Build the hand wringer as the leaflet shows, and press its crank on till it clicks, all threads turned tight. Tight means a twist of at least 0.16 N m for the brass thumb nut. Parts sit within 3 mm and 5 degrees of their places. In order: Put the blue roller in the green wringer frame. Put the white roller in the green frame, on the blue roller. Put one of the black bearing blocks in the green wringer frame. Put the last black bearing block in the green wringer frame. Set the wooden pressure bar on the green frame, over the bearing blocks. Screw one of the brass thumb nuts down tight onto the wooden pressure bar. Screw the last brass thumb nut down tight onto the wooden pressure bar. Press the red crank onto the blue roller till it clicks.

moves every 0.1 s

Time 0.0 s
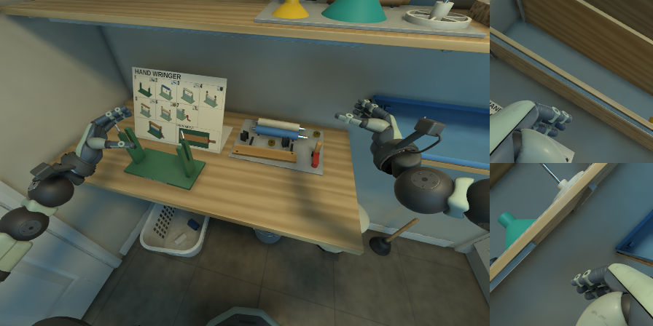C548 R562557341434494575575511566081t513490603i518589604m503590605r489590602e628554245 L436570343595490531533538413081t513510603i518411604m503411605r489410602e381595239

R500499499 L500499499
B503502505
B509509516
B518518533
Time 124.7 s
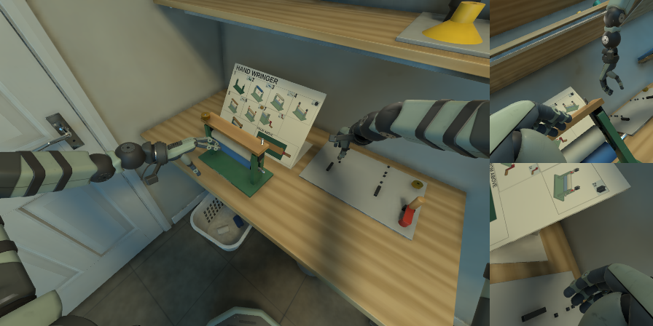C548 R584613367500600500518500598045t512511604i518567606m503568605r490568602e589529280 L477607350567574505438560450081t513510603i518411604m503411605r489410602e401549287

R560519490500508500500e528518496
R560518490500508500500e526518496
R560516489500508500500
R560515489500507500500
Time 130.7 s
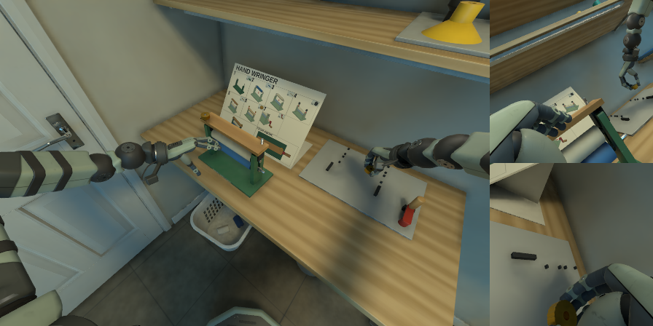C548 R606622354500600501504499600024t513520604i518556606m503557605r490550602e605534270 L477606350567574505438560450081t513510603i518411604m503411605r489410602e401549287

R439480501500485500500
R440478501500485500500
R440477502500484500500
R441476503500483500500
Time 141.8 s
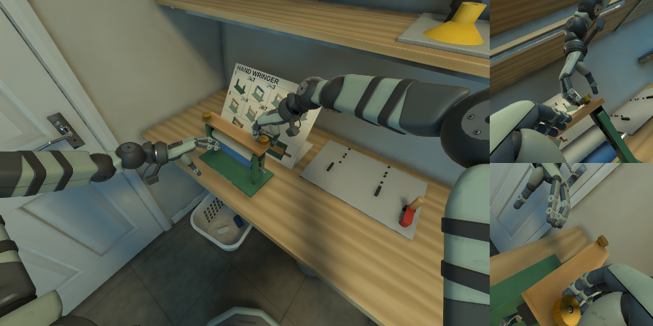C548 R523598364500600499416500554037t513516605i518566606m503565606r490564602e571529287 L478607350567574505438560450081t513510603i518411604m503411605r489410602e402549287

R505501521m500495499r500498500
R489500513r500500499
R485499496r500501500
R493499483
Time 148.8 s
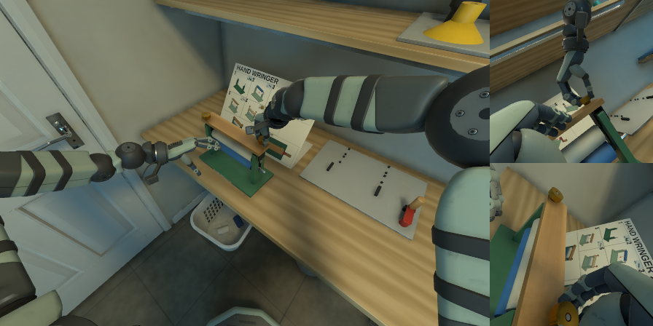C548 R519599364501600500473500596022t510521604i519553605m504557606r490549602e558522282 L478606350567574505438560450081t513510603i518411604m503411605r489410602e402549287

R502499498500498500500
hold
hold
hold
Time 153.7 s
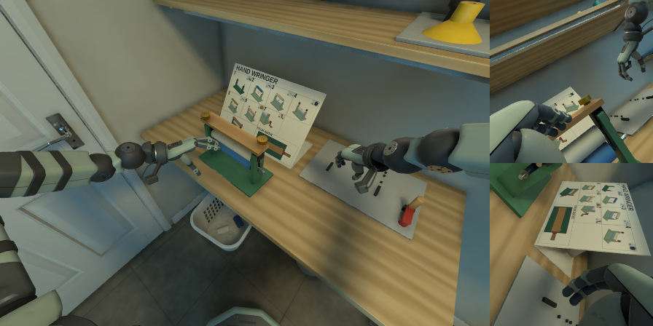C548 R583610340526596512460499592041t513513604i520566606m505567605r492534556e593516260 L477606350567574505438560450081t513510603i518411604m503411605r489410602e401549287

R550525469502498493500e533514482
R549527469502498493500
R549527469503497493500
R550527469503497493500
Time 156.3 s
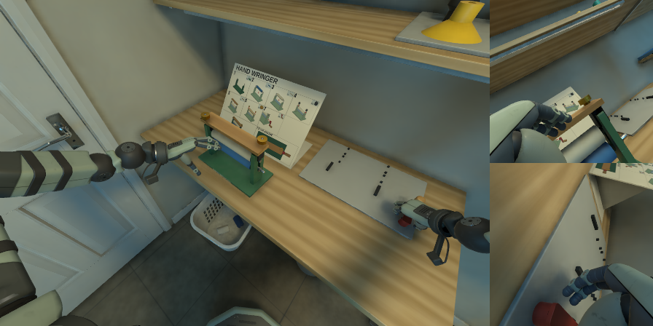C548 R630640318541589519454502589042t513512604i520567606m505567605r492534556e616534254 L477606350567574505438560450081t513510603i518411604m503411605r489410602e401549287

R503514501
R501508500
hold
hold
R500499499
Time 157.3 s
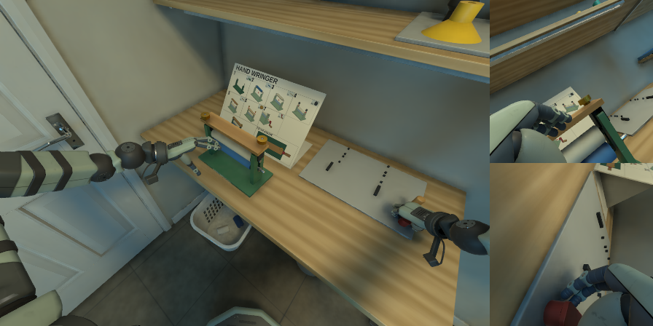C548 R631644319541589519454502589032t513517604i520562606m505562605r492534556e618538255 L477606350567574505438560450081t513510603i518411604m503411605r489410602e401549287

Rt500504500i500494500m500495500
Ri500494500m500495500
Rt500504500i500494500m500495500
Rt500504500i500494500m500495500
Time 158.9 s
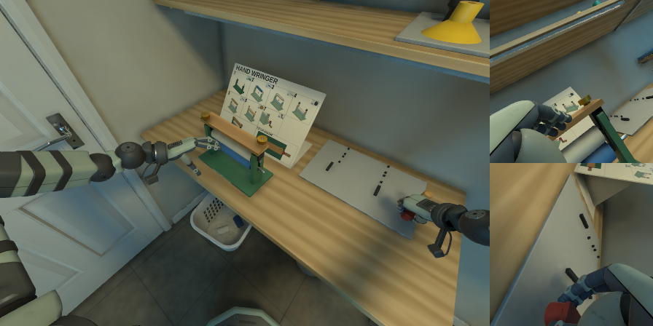C548 R627635320533593515462498592017t513524604i519553606m507554605r492534550e614532253 L477606350567574505438560450081t513510603i518411604m503411605r489410602e401549287

R465493514499515520500e499499502
R457494517499516522500i498481492r500501498e499501505
R452494517499516522500
R449495516499517522500
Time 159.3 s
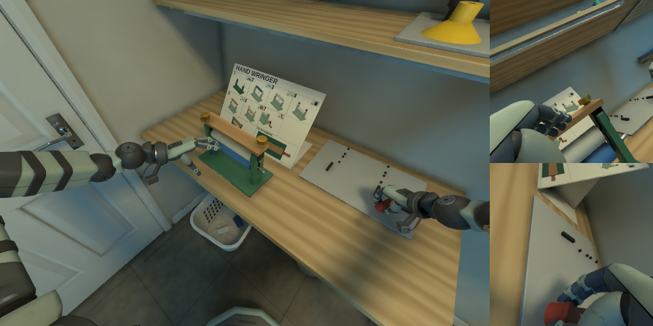C548 R608633327505599509486491599017t513524604i520553606m507554605r492535548e613531255 L477606350567574505438560450081t513510603i518411604m503411605r489410602e401549287

R447494515500517523500
R447493514500516523500r500501499
R447492512499516523500
R447492511499516522500
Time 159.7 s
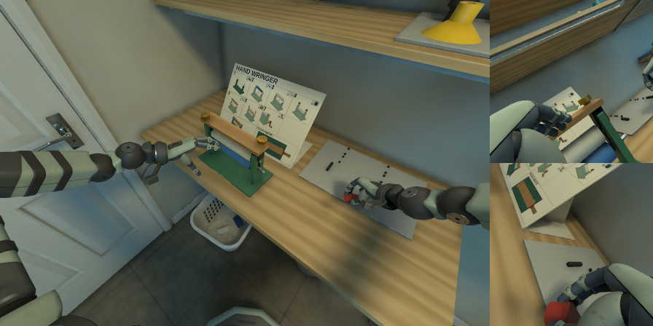C548 R585631333475596511513492599017t513524604i520553606m507554605r492536547e611532260 L477606350567574505438560450081t513510603i518411604m503411605r489410602e401549287

R448492510499516522500
R448492508499516523500
R449491507499517523500
R450491506499517523500
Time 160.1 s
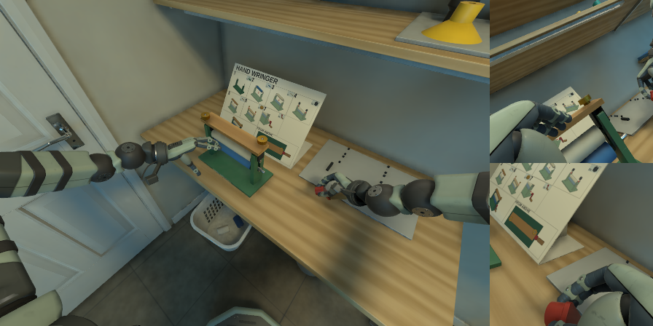C548 R566628337452586517534500594017t513524604i520553606m507554605r492536547e607533268 L477606350567574505438560450081t513510603i518411604m503411605r489410602e401549287

R452492506499516523500
R454493507499516523500
R456496508499516523500
R458499510499516523500
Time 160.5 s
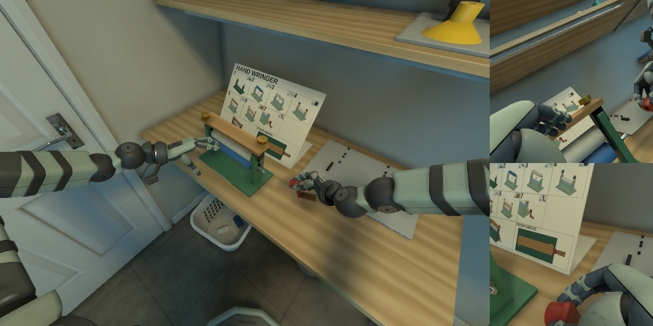C548 R545625341432567530552516584017t513524604i520553606m507554605r492536547e600535277 L477606350567574505438560450081t513510603i518411604m503411605r489410602e401549287

R463503513499515521500
R469506515499514519500
R477508514500512516500
R484509513500509512500
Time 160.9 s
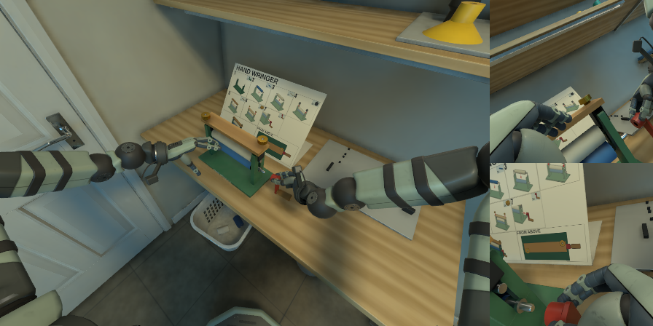C548 R531627348424546545562534571017t513524604i520553606m507554605r492536547e592542287 L478607350567574505438560450081t513510603i518411604m503411605r489410602e401549287

R491507509500506508500
hold
hold
hold
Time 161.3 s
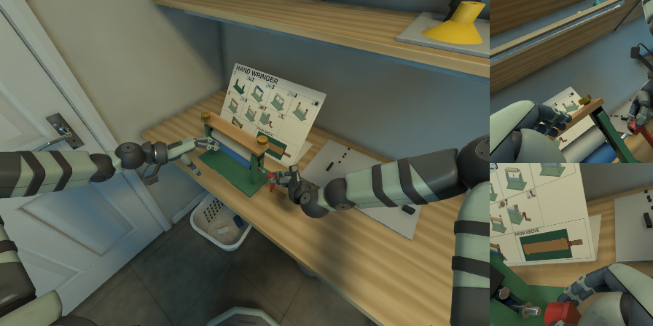C548 R529628350423542548563537568017t513524604i520553606m507554605r492536547e590545290 L477606350567574505438560450081t513510603i518411604m503411605r489410602e401549287

hold
hold
R502499498
hold
hold
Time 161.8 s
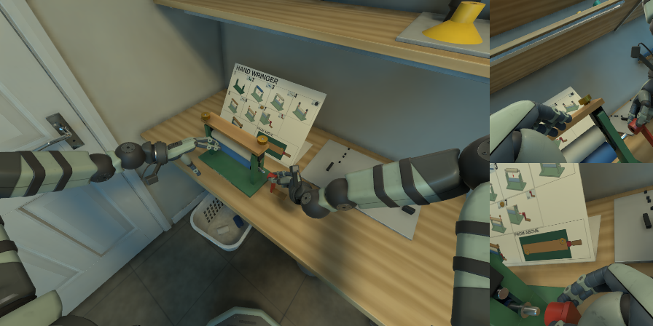C548 R529628350423542548563537568017t513524604i520553606m507554605r492536547e590545290 L477606350567574505438560450081t513510603i518411604m503411605r489410602e401549287

hold
R499499500501501500500t505531486m497483492r500501500
R497499501503502499500
R496500501505502499500
R496499502505502499500m501486494
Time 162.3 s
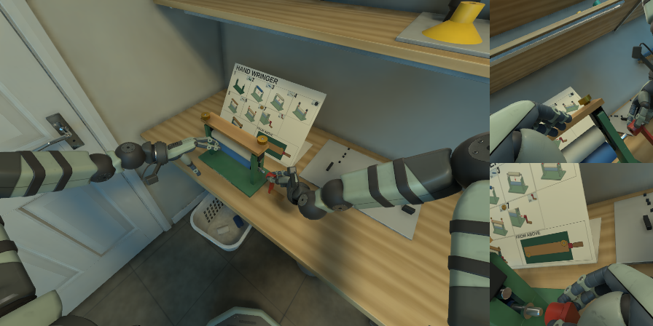C548 R528628351424541551565534569016t515524604i519552605m502552605r492537547e588546291 L477606350567574505438560450081t513510603i518411604m503411605r489410602e401549287

R496499502
R496499502
R497500502
R498499503
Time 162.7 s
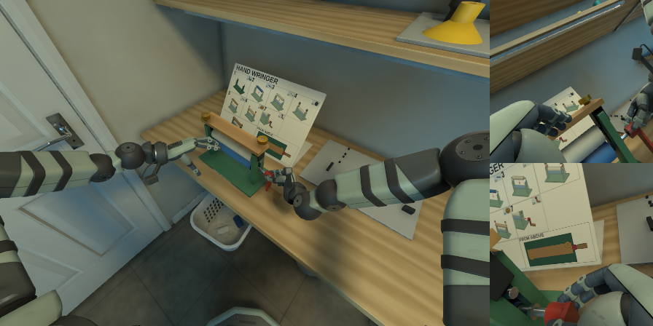C548 R527628352425540553565532569016t515524604i519552605m504553605r492537547e586547292 L477607350567574505438560450081t513510603i518411604m503411605r489410602e401549287

R497499503t501531486m500486493
R496499503
R496499503
R496500503
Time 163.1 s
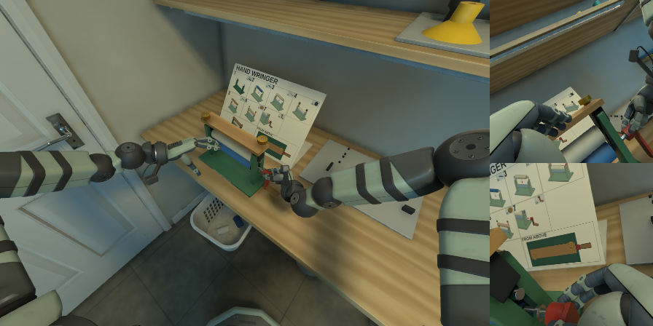C548 R525628354425540553565532569016t514524604i519552605m504553605r492537547e584548293 L477606350567574505438560450081t513510603i518411604m503411605r489410602e401549287

R496500503
R496500503
R496500503
R497500503
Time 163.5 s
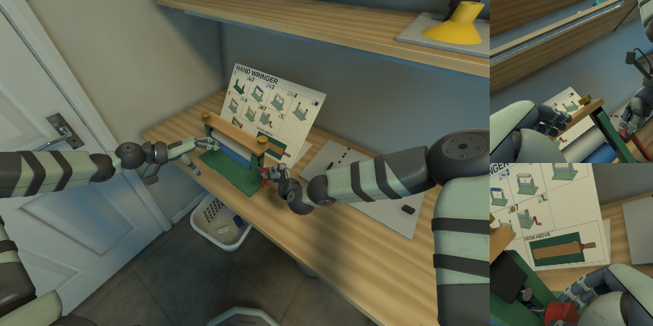C548 R523628356425540553565532569016t514524604i520552605m504553605r492537547e583548294 L477606350567574505438560450081t513510603i518411604m503411605r489410602e401549287

R497500502
hold
hold
hold
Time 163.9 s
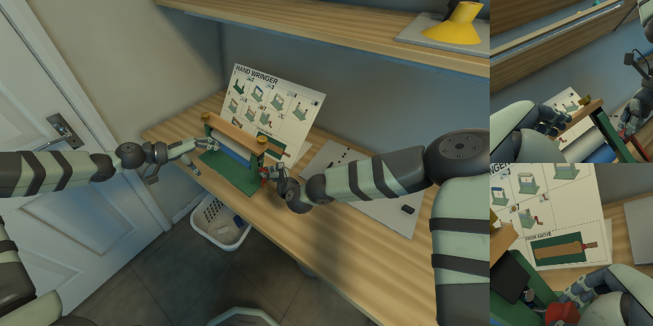C548 R522628357425540553565532569016t513524604i520552605m504553605r492537547e582548295 L477606350567574505438560450081t513510603i518411604m503411605r489410602e401549287

R499500500504500496500
R499500500508500493500
hold
R499500500503500498500
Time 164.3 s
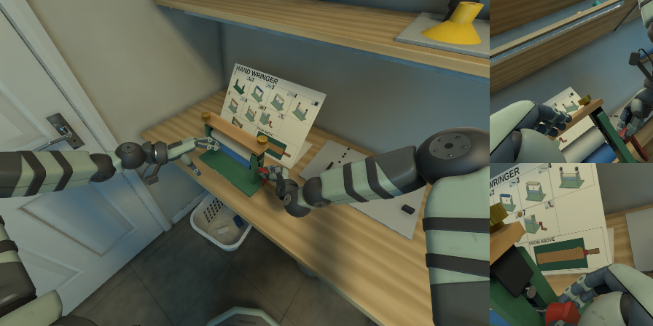C548 R523628357428541555567523571016t513524604i519552605m504553605r492537547e580549296 L478606350567574505438560450081t513510603i518411604m503411605r489410602e401549287

Rt502531486m500485492
hold
hold
hold
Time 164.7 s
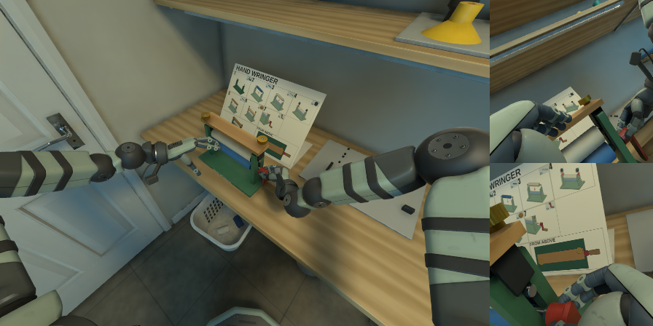C548 R522628356428541555567522571016t512524604i519552605m504553605r492537547e580549296 L477606350567574505438560450081t513510603i518411604m503411605r489410602e401549287

Rt501518494i499490496m500491496
Rt500502500i500499500m500499500
R501501500t500499500i500501500m500501500
R501500499
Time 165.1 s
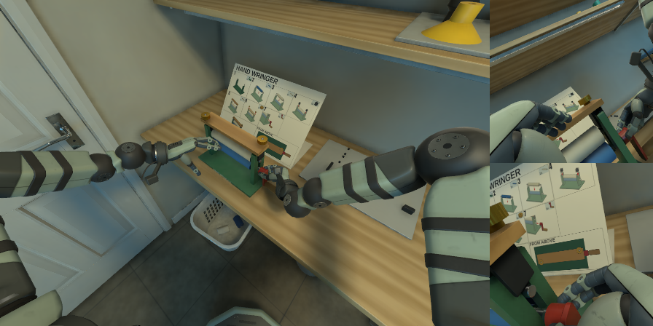C548 R523628356428541555567522571020t512521604i520553605m504555605r492537547e580549296 L477606350567574505438560450081t513510603i518411604m503411605r489410602e401549287

Rt500500499i499501500m500501500
R502500497i500501500m500501500
R508502491505500499500t500497500i500505500m500504500
R515504485511500499500t500493500i500510499m500509499r500499504
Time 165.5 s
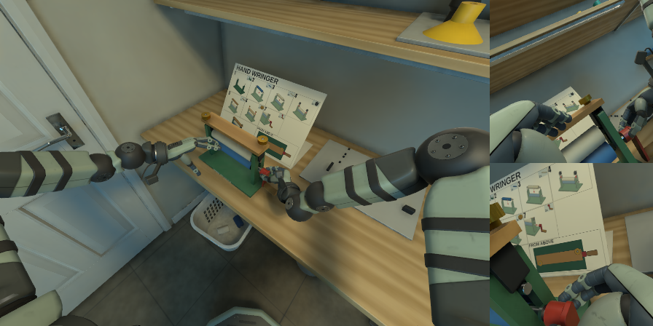C548 R525629354428539557567518572025t513520604i520557605m504557606r492537547e580549295 L478607350567574505438560450081t513510603i518411604m503411605r489410602e402549287

R519505485513500499500t500490500i500513499m501510499r500497505
R520503491513501499500t500494501i500507500m501506500r500498505
R517500502513501499500t500498501r500499505
R513498511512500500500
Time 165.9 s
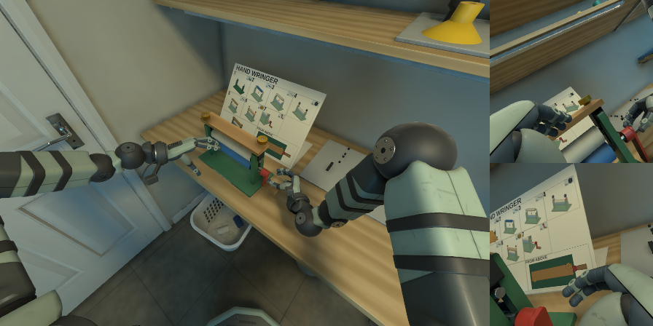C548 R532630353429530564568503574040t512513605i520566605m505565605r492534553e565549298 L477606350567574505438560450081t513510603i518411604m503411605r489410602e401549287

R508498509508500500500t500502500i500499500r500500503
hold
hold
hold
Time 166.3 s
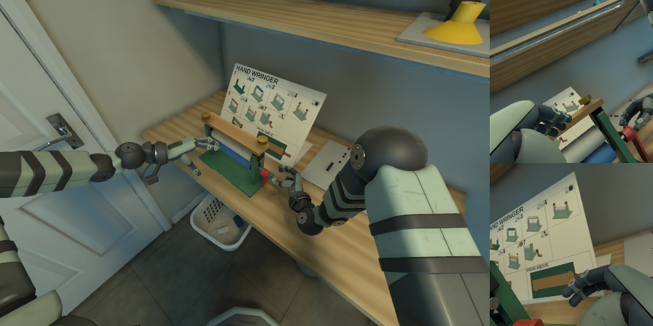C548 R533629355429526566568499573038t512514604i520565605m505565605r492534555e558551299 L478606350567574505438560450081t513510603i518411604m503411605r489410602e401549287

hold
hold
R499500501
R497500503500500501500
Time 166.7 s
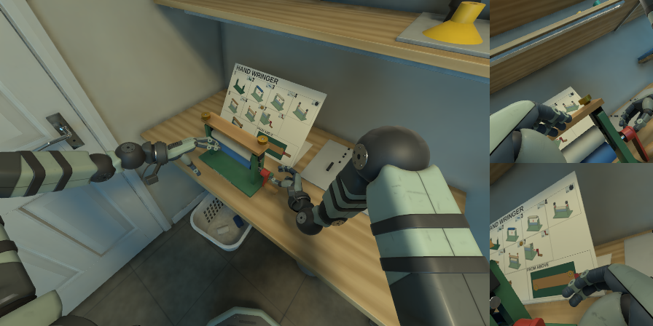C548 R533629355429526566568500573038t512514604i520565605m505565605r492534555e559551299 L478607350567574505438560450081t513510603i518411604m503411605r489410602e402549287

R497500503
R498499502
R498497501
R496495503
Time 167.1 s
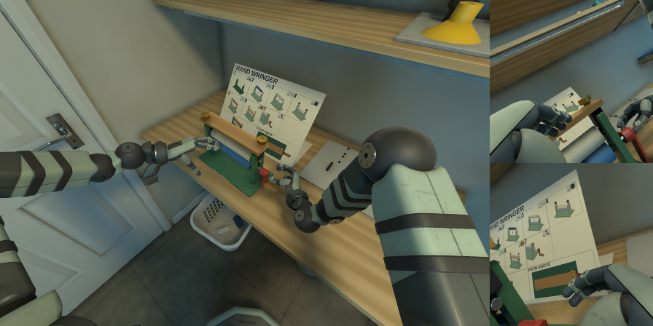C548 R532629356429526565568500574039t511514604i520565605m505565605r492534555e561551300 L477606350567574505438560450081t513510603i518411604m503411605r489410602e401549287

R495496504
R496498503t502500500
R498499501
R498500501500500500500
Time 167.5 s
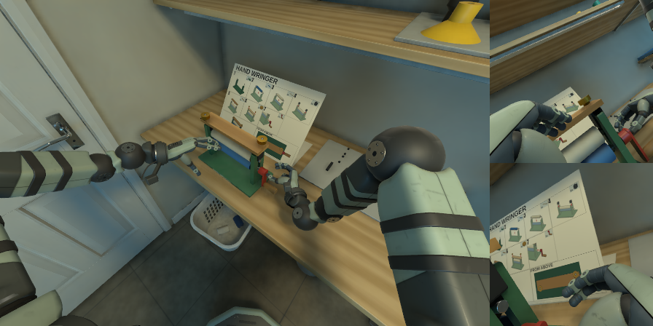C548 R530628358429526565568500574039t511513604i520565605m505565605r492534555e563551300 L477606350567574505438560450081t513510603i518411604m503411605r489410602e401549287

R498500501
Rt503501501
hold
R496500502
R494500503
R493500505t503502500
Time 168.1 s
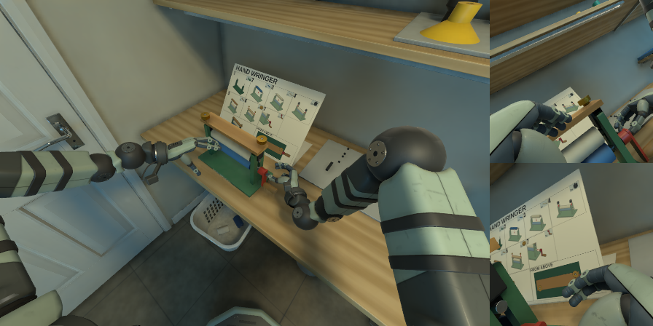C548 R530628358429526565567500574039t511513605i520565605m505565605r492534555e563551300 L477606350567574505438560450081t513510603i518411604m503411605r489410602e401549288

R491500506
R490500507
R489500507t504503500
R489501507t505504500
